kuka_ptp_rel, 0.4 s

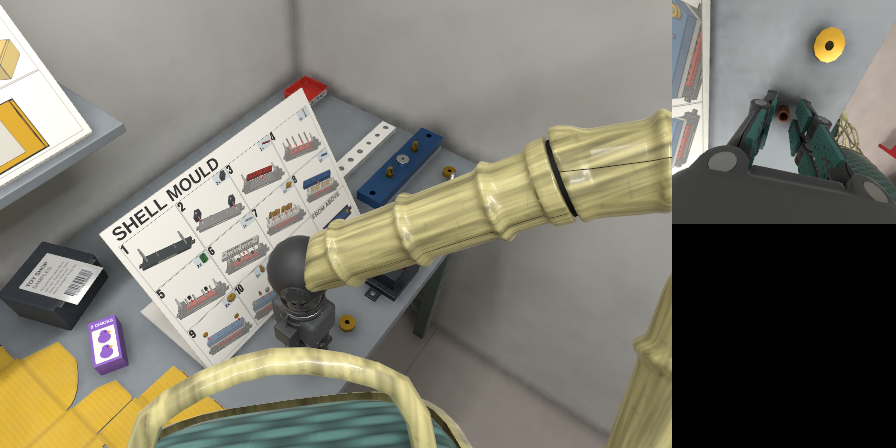R joints 139 11 64 130 -54 -53 -59, 410 112 29, -1 1 -100, -44 -90 0, 26. Torso joints 405. Camera 83 -4 778, 62 13 -78, 20 -98 0

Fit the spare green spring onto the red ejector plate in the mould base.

PTP_REL {A1 5.92, A2 -0.81, A3 2.62, A4 -0.03, A5 7.84, A6 -0.43, A7 11.91}
GRIP(36.3)
